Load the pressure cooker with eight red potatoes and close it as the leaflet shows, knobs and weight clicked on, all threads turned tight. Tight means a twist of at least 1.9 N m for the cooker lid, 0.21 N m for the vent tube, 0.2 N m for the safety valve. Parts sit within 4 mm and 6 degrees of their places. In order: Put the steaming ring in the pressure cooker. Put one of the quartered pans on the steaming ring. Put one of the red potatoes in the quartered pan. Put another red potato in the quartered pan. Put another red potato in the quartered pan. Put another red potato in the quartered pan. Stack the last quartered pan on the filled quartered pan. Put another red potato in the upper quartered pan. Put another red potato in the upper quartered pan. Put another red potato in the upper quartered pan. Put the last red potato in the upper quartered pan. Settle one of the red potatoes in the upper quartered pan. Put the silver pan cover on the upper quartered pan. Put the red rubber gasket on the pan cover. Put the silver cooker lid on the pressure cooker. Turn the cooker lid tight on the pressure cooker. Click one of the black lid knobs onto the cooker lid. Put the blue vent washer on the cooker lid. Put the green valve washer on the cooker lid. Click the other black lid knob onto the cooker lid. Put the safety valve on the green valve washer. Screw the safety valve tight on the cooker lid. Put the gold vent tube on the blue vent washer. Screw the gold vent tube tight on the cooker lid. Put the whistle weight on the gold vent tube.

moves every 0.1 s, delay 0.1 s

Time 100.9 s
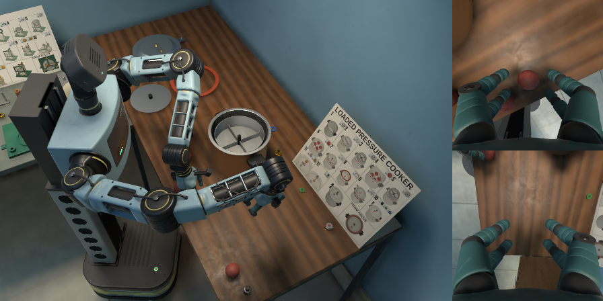C551 R531766407490598518587500549053t519466631i519535631m481534631r481466631e463724378 L476803441521598499495500400057t519537631i519464631m481464631r481536631e471718511

L499500501
L500503501
L503515501
L505526500
L506531500e502514490
L505527500e502513492
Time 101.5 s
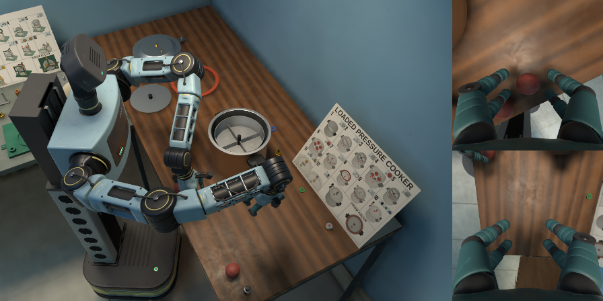C551 R531766407490598518587500549053t519466631i519535631m481534631r481466631e463724378 L478809441521598499495500400057t519537631i519464631m481464631r481536631e472720510

L503517500
hold
hold
hold
hold
Lt500486500i500509500m500509500r500490500
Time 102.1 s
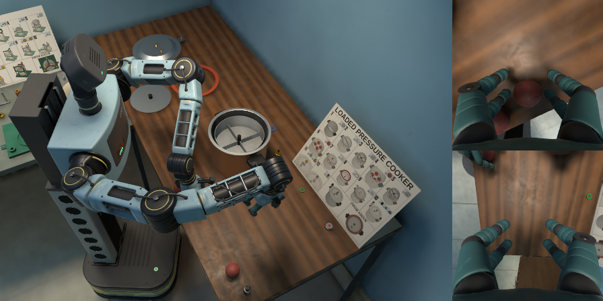C551 R531766407490598518587500549053t519466631i519535631m481534631r481466631e463724378 L479814440521598499495500400057t519537631i519464631m481464631r481536631e472723508

Lt500490502i500505502
Lt500490502i500505502m500509500r500490500
Lt500490501i500505502m500509500r500491499
Lt500488500i500507501m500509500r500489499
Lt500487499i500508500
